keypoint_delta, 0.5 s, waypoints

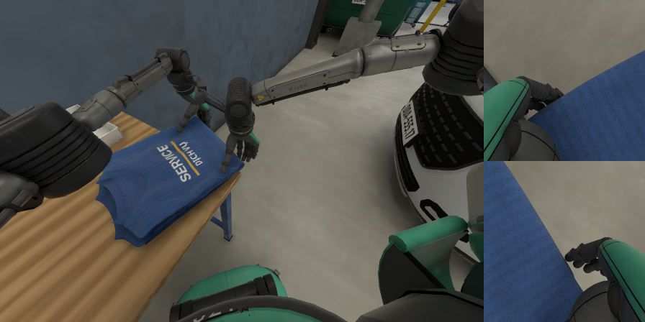R -9 391 305, -22 89 -39, 42 45 79, 96, tips 15 -12 123, 21 106 124, 4 107 125, -12 107 122, -28 104 102. L -154 390 454, -31 89 -33, -60 -45 -66, 96, tips 15 12 123, 21 -106 124, 4 -107 125, -12 -107 121, -28 -104 102. Base. Head -15 42. Camera 448, 3 78 62, 100 -4 0

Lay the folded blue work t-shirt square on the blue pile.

R486500494503494493497500493t500500500i500499501m500500500r500500500l500499500 L484500491500496494495501495t500500500i500500500m500501500r500501500l500500500 B500500500
